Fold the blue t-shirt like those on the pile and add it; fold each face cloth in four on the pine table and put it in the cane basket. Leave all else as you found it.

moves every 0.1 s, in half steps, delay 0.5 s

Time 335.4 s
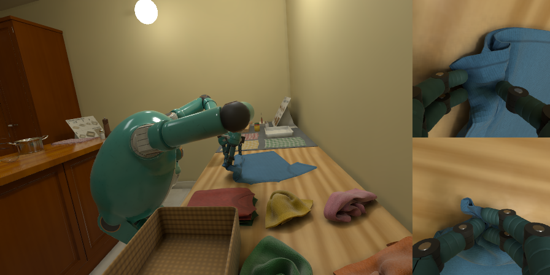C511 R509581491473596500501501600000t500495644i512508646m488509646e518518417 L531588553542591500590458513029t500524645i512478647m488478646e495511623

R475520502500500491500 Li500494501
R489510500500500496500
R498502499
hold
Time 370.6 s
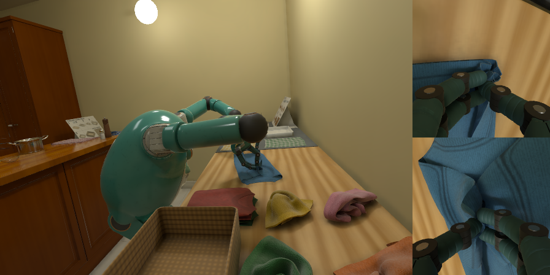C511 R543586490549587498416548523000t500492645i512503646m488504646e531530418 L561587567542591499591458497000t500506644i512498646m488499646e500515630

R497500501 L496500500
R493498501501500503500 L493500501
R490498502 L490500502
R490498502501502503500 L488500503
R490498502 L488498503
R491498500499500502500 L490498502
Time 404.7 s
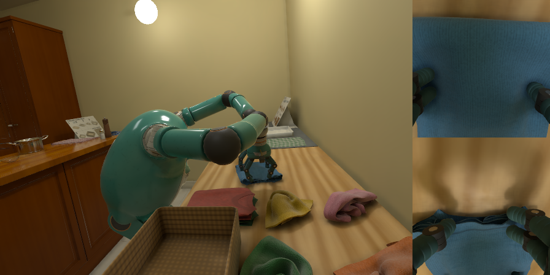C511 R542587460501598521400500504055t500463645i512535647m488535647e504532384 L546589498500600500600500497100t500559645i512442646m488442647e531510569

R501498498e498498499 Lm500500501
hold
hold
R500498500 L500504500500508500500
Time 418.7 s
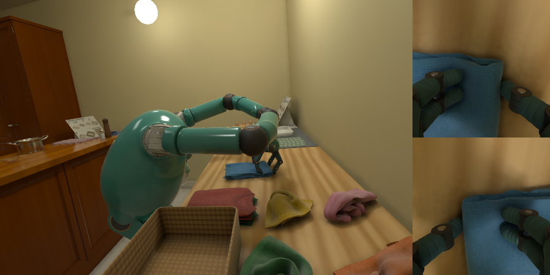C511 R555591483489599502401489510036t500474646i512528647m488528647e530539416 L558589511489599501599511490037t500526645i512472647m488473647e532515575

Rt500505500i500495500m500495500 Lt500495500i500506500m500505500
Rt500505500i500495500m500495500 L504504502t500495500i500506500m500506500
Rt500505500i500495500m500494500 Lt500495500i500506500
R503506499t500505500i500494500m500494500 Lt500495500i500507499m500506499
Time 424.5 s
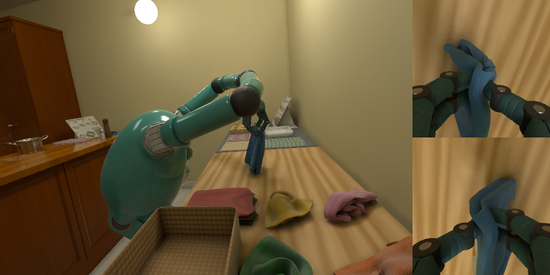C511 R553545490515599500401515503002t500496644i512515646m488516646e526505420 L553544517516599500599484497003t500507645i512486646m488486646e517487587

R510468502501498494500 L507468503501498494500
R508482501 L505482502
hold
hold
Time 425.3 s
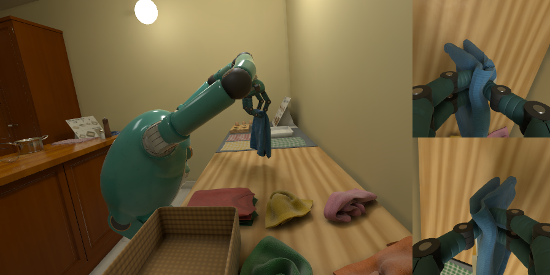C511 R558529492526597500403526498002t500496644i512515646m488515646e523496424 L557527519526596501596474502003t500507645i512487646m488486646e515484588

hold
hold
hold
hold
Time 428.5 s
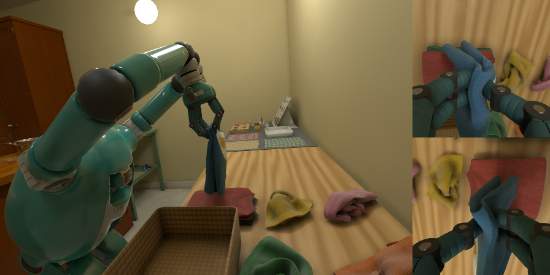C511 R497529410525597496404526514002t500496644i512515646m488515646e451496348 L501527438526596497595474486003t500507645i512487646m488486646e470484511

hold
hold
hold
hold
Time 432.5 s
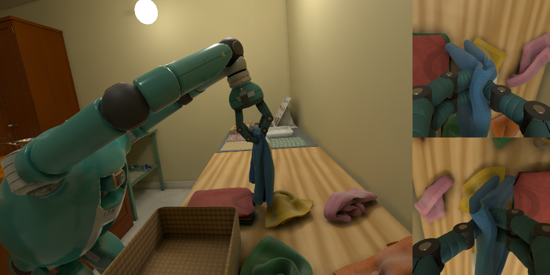C511 R533536398525597496405526516002t500496644i512515646m488515646e459503363 L538534425525597496595474484003t500507645i512487646m488486646e475498482

R463516505500502491500 L459512508499500493500
R461512504499500493500 L459512508500500491500e491482535
R464514506499500493500 L464514506499500493500
R466514507499500493500 L466514507499500493500
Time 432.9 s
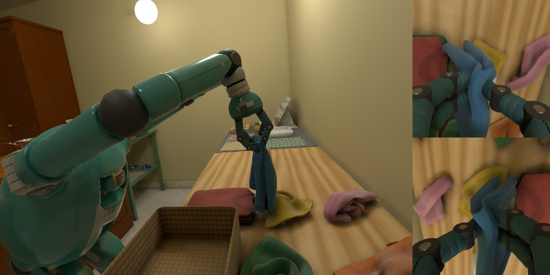C511 R529542399530595495406531515002t500496644i512515646m488515646e457506354 L533540426531595495594469485003t500507645i512487646m488486646e477497492

R469516506499500493500 L469516506499500493500
R470518504498500495500 L469516506498500495500
R472518503500500496500 L472516505498500495500
R474518504500500496500 L473518506500500496500
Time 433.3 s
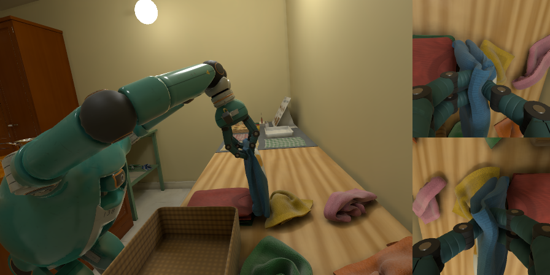C511 R521545400536593494408536515002t500496644i512515646m488515646e454506347 L526543427536593494592463485003t500507645i512487646m488486646e475494500

R476518505500500496500 L474518504500500496500
R476518505500500496500 L476516505500500496500
R479516504500500496500 L478516505500500496500
R479516502499500497500 L480516504499500497500
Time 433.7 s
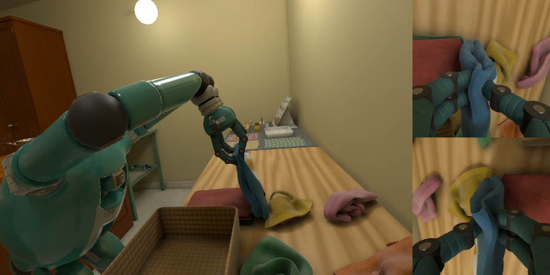C511 R515548401541591493410541515002t500496644i512515646m488515646e452507342 L519546428541591493590459485003t500507645i512487646m488486646e474493505

R481516503499500497500 L481516503499500497500
R483516503498500495500 L483516503500500496500
R486516502 L486514502
R488512501499500497500 L486512502499500497500
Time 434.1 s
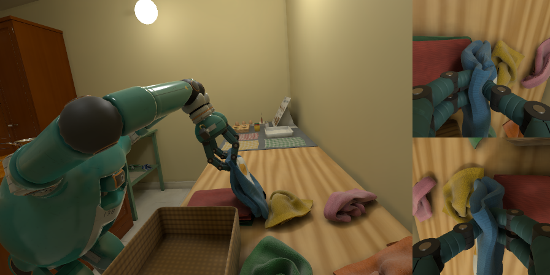C511 R509552402544589493412545515002t500496644i512515646m488515646e450508340 L514550429544589493588455485003t500507645i512487646m488486646e474493507

R493508501 L491508500
hold
hold
hold
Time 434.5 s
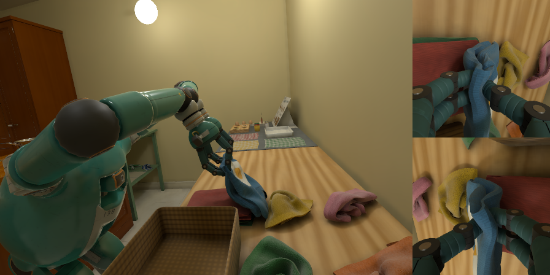C511 R505556403547588492413548514002t500495644i512515646m488515646e450509338 L510554430547588492587452486003t500507645i512487646m488486646e474494508

hold
hold
hold
hold
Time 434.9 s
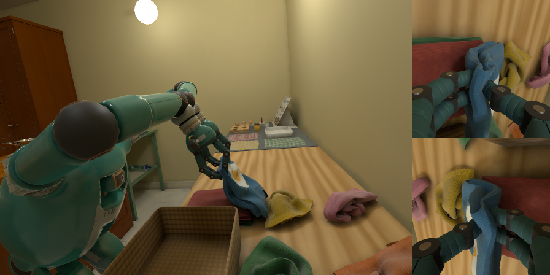C511 R504557403548588492414548514002t500495644i512515646m488515646e450509338 L508555430548588492586452486003t500507645i512487646m488486646e474494509

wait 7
R498500499 L499500502
R493504501501500498500 L492504503499500497500
R486508502500502496500 L486510502
R481512503 L483512503500500496500
R479514504500500496500e495496496 L480514506500500496500e497494501
R475518502498500495500 L475518506500500496500e497494501
R472518503498500495500 L473520506500500496500e498498499
R472522505498500495500 L472522505498500495500
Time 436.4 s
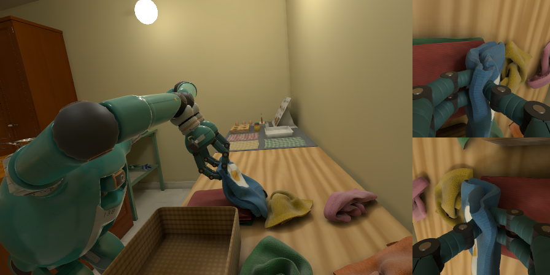C511 R502558404549587492414549514002t500495644i512515646m488515646e450509338 L507556430549587492586451486003t500507645i512487646m488486646e474494509

R472524505498500495500 L472522505499500493500
R472526505498500495500 L471524507501500494500
R472526505499500493500 L471526507500500496500
R472528505 L471526507498500495500
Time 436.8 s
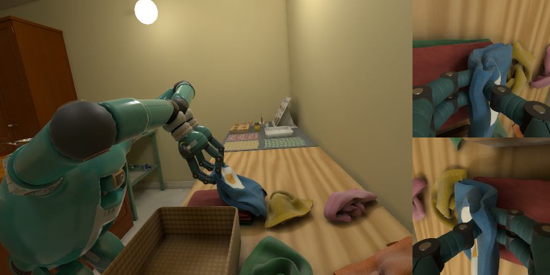C511 R497562404552585491416553514002t500495644i512514646m488515646e449509337 L502560431552585492584448486003t500507645i512487646m488486646e474493509

R472528505500502496500 L469528506498500495500
R474528504499502493500 L472528505500500496500
R474528504499500493500 L474528504501500494500
R477528503498500495500 L478526505499500493500e505504480
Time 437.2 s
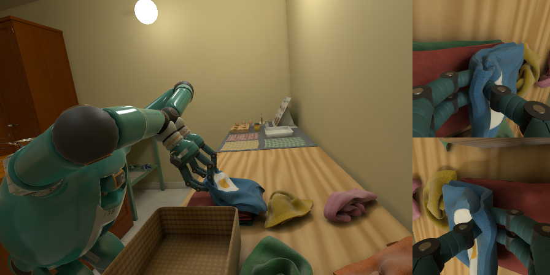C511 R491567405556582491419557513002t500495644i512514646m488515646e450511337 L496565433556583491582444486003t500507645i512487646m488486646e474494508

R481526503498500495500 L480526504
R483526503498500495500 L483524503500500496500
R486526502 L485524504500500496500
R488520501500500496500 L488520503499500497500
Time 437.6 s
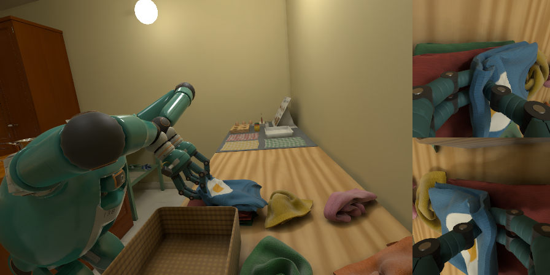C511 R485573406559580490421560513002t500495644i512514646m488515646e452514339 L489571433559580490579440487003t500507645i512487646m488487646e476496505

R491516500 L490518502499500497500
R496510500 L494510499
Rt500528481
R500504500 L500502500
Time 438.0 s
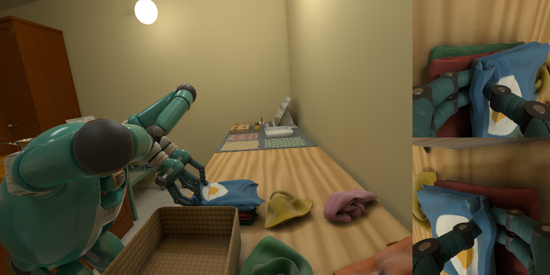C511 R481579407562578489423563513002t500495644i512514646m488515646e455518341 L486577434562578490576437487003t500507645i512487646m488487646e477498501

hold
hold
hold
hold
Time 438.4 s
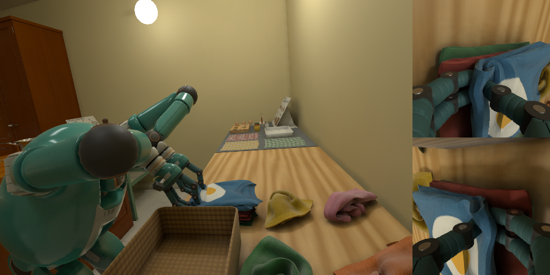C511 R480580407563577490424564513002t500495644i512514646m488515646e455519342 L484579434563577489576436487003t500507645i512487646m488487646e478500499

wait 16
R503498499t500519487i500484492m500482492 L502498501t500479486i500518491m500517492
R503496499t500496497i500501498m500500498 L502496501t500502497i500499498m500499498
R503494499t500475501i500516501m500515500 L502496501t500523500i500483500m500484500
R504494500t500471502i500520502m500519501 L504494500t500527501i500479501m500480501
R505492498t500472502i500519502m500520501 L505492498t500527501i500480501m500480501
R504496500t500488501i500515501m500516501 L505494498t500512501
R503498499t500497500i500511500m500512500 L503496499t500503500i500491500m500491500
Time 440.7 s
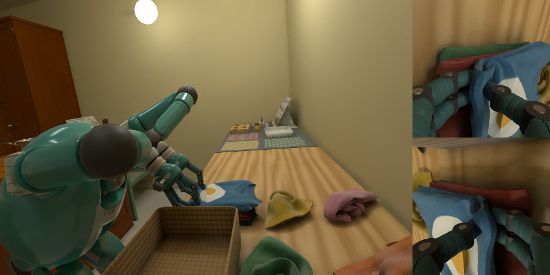C511 R480580407563577489424564513003t500494644i512514645m488514646e455519342 L484579434563577489576436487004t500508644i512487646m488487645e478499500

R497498501500500504500t500502500i500508500m500509500 L498496499501500503500t500498500
R493498501500500509500 L493496501501500507500t500496499i500503500m500503500
R490498502502500510500i500503500m500504501 L490496502502500510500t500490498i500511499m500511499e495492506
R490496502502500510500i500501500m500502501 L490496502502500510500t500483496i500517497m500517497e494488508
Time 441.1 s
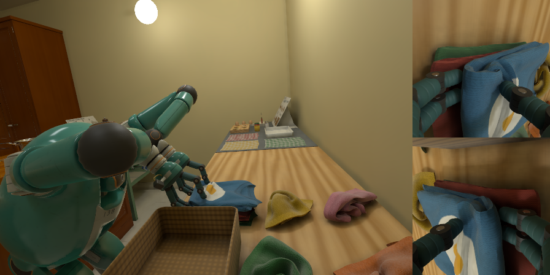C511 R481579407563577489425564513051t500464646i512532647m488533646e455518341 L485577434563577489576436487052t500536645i512467646m488467646e477499501

R490496502502498510500i500499500m500500501 L491496500501500512500t500499500i500501500m500501500
R490496502502498510500i500495500m500498500 L491496500501500512500t500495500i500504500m500504500
R490494502502500510500m500495500 L490496502502500510500t500493500i500505500m500505500
R490496502502500510500i500496500m500495500 L490496502502500510500t500494500i500505500m500505500
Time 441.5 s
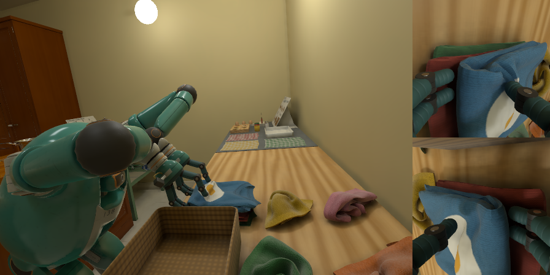C511 R479578407559580490421560514056t500465646i512538646m488539646e454517341 L484576435559580490579440487048t500531644i512467646m488467646e477498502

R490498502502500510500e496488500 L490496502502500510500
R488498501502500510500m500497500 L490496502502500510500i500501501m500501501
R486496502502500510500i500499500 L488498503502500510500t500501501m500500501
R486498502501500512500 L486500502501500512500
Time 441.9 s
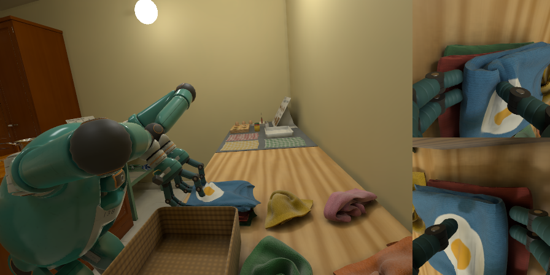C511 R477577408554584491417555514054t500466646i512536647m488538647e453516340 L482576435553584491583446486034t500524644i512474646m488473645e476496504

R486498502501500512500 L486498502501500512500t500508502i500496501m500496501
R486498502502500510500 L486498502502500510500t500514501i500489500m500490500
R486496502502500510500 L486496502500500509500i500489500m500490500
R488496503500500509500 L486496502500500509500m500493500
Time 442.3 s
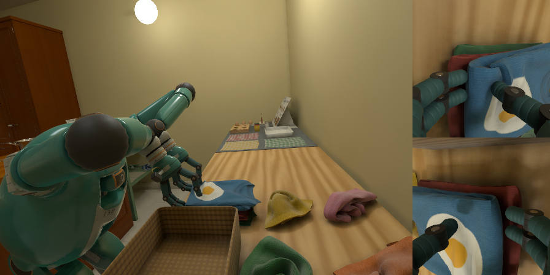C511 R475577408548588492414548514051t500466646i512534647m488534647e452514339 L480575435547588492587452485025t500519644i512478646m488477646e476496505

R492498503
hold
L500500500
hold
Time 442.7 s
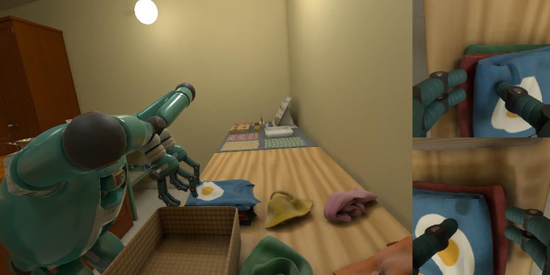C511 R471576409540591494410541515050t500466646i512533647m488533647e452514338 L476575436540591493590460485040t500529645i512472647m488472646e475496507

R500498500502502501500t500503500i500497500m500497500 L500496500t500498500i500503500m500502500
R502482501504506502500t500506499i500496499m500495499 L503480499501500503500t500495500i500504500m500504500
R503462499505512502500t500502500i500498500m500498500 L504464500t500498500i500502500m500502500
R503452499507516503500t500506499i500495499m500495499 L504454500501500503500t500494499i500505499m500505499e484478510
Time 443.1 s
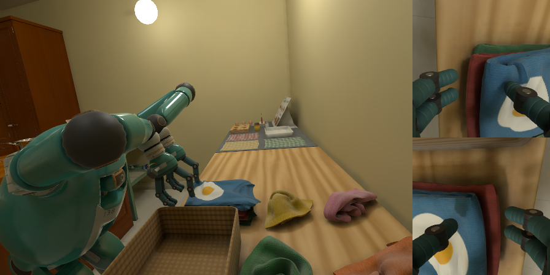C511 R470576409538592494409538515050t500466646i512533647m488533647e452513339 L475574436537593493591462485050t500534645i512467646m488467646e475496507

R504452500507518503500t500499500i500500501m500501500 L505452498503500503500t500501500i500500501m500499500e482472510
R505458498507520503500m500501500 L505458498500498504500i500499500m500499500e487482509
R506464496507522503500 L507468499500498504500
R508470497508524501500 L509476500i500499500
R509472495508526501500 L509476500
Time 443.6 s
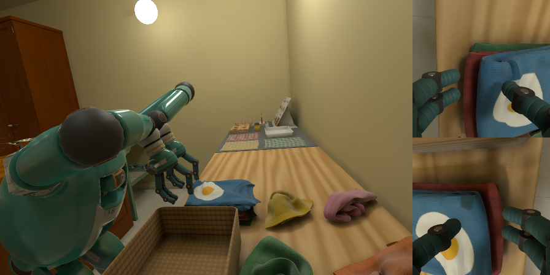C511 R470570409536593494409536522044t500469645i512531646m488530646e450510338 L475569436536593494592464485044t500531645i512470646m488470646e473493509

R507472494506528501500 L508478501499500502500
R507472494506528501500 L510478502501498503500
R510472493508530501500 L510478502501498503500
R509470491508532501500 L511478500499498502500
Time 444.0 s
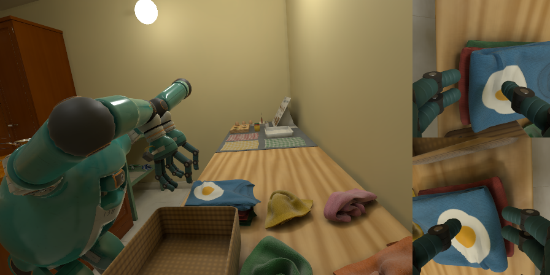C511 R471562408533594494413532538044t500469645i512531647m488530646e448506337 L476560436533594495593467485045t500531645i512469646m488470646e471490511

R509470489508532501500e490484498 L513478501499498502500
R510472487508534501500e488482497 L514478504501498503500
R511474485508536501500 L513478506501498503500
R511474485510536502500 L513478506
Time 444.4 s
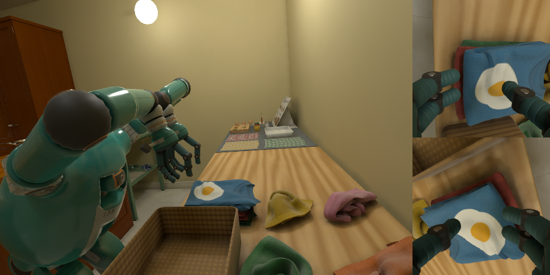C511 R473555407531595493424529558044t500469645i512531647m488530646e447504337 L478555436531595495594468486045t500531645i512469647m488470646e470489512

R511474485510536502500 L515480507501498503500
R510474483508536501500 L516482507500498504500
R511478481508536501500 L516484507
R512480479511534500500 L518486508499498502500
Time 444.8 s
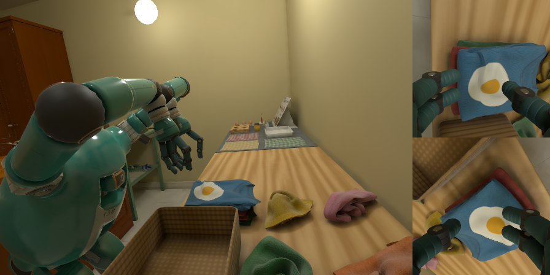C511 R475549404527596491441524577044t500469645i512531647m488530646e445500337 L481550437529596496595470487045t500531645i512469647m488470646e469488514

R512480477510534502500 L517486510501498503500
R511482476508536501500 L517486510501498503500
R511484474508536501500e485492489 L517488510499498502500
R511486474508534501500e485492489 L517490512499498502500
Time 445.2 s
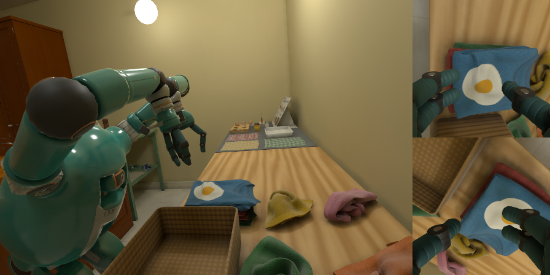C511 R478543400523597491468516593044t500469645i512531647m488530646e443499336 L484546439527596496595473488045t500531645i512469647m488470646e469488516

R511488474508532501500 L517492512501498503500
R511490474508532501500 L519494511
R511492474508532501500 L519494511499500502500
R511492474508530501500 L517494512499498502500
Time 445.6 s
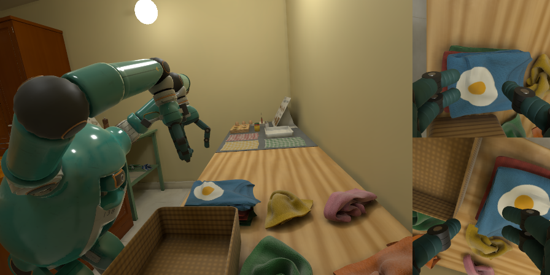C511 R480539396520598492491510599044t500469645i512531647m488530646e440498333 L488543441525597497596474490045t500531645i512469647m488470646e469489518

R510494474506528501500 L516496514501498503500
R510494474506526501500 L516498514501500503500
R510496474506526501500 L515498511499498502500
R509496475506524501500 L515498511499498502500
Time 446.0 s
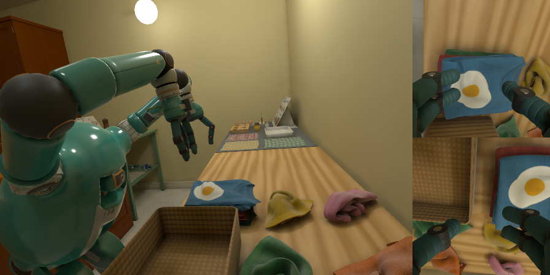C511 R483537390517598494516504599044t500469645i512531647m488530646e438498330 L492541443524597497597476491045t500531645i512469647m488470646e469489520

R508498477506522501500 L513498510
R507498479504520502500 L514498508
R506500481504518502500 L512498508501500503500
R506500483504516500500 L509500509501498503500
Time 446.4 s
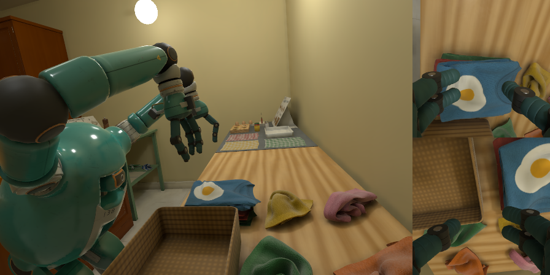C511 R485535384515599496539498592044t500469645i512531647m488530646e436499328 L496540446522598497597478492045t500531645i512469647m488470646e469490521

R505500489 L506502505
Le495494502
Re497496501
L500498500
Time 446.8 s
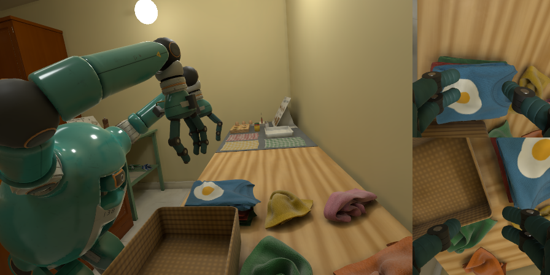C511 R487535379513599497552496586044t500469645i512531647m488530646e434500326 L498540448521598497597479492045t500531645i512469647m488470646e469491522

hold
R499502502t500495500i500504499m500504500
R500506511499496502500t500487500i500512499m500513500
R499512522501492503500t500479500i500520499m500521500
